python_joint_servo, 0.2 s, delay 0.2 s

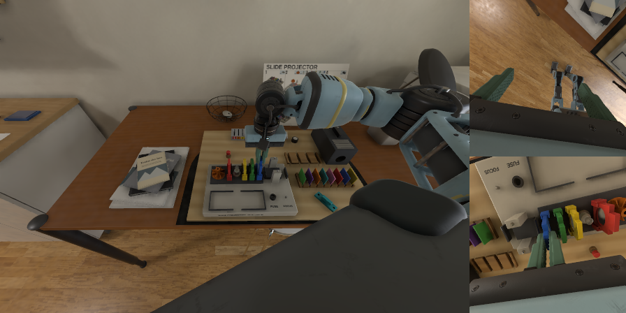R joints 113 53 -89 111 -89 90 81, 463 -255 129, -4 1 -100, 39 92 -1, 7. L joints 150 58 -86 107 -60 115 -123, 397 304 401, 0 0 -100, 0 -100 0, 110. Torso joints 418. Base. Head -24 47. Camera 180 -33 520, 62 -28 -73, -41 -91 0
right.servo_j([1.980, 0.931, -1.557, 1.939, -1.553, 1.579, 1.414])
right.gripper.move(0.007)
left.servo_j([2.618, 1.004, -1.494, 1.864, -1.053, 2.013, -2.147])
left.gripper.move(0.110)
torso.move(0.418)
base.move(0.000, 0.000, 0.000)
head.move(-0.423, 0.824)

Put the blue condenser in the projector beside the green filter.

right.servo_j([1.960, 0.942, -1.570, 1.987, -1.617, 1.546, 1.452])
right.gripper.move(0.005)
